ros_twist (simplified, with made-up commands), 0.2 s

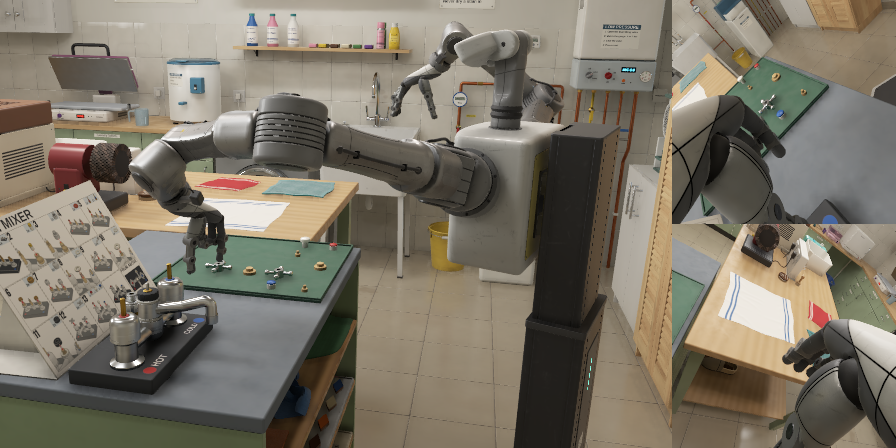R 446 -400 1238, 0 0 -100, 100 0 0, 104, tips 9 -10 133, 25 112 135, 7 113 135, -11 113 131. L 505 433 1018, 0 0 -100, -5 100 0, 45, tips 12 -8 134, 16 -91 136, 6 -47 80, -11 -44 71. Base. Camera -351 1361 1464, 49 -82 -28, -86 -52 2

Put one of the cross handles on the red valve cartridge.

right_twist: {linear: {x: -0.002, y: -0.001, z: 0.001}, angular: {x: 0.00, y: 0.00, z: 0.00}}
right_gripper: {position: 0.104}
right_thumb: {thumb_x: 0.000, thumb_y: 0.000, thumb_z: 0.000}
right_index: {index_x: 0.000, index_y: 0.000, index_z: 0.000}
right_middle: {middle_x: 0.000, middle_y: 0.000, middle_z: 0.000}
right_ring: {ring_x: 0.000, ring_y: 0.000, ring_z: 0.000}
left_twist: {linear: {x: 0.131, y: -0.168, z: -0.051}, angular: {x: 0.00, y: -0.01, z: -0.34}}
left_gripper: {position: 0.031}
left_thumb: {thumb_x: 0.005, thumb_y: -0.028, thumb_z: 0.000}
left_index: {index_x: 0.000, index_y: 0.033, index_z: 0.000}
left_middle: {middle_x: 0.000, middle_y: 0.000, middle_z: 0.000}
left_ring: {ring_x: 0.000, ring_y: 0.000, ring_z: 0.000}
cmd_vel: {linear: {x: 0.000, y: 0.000}, angular: {z: 0.00}}
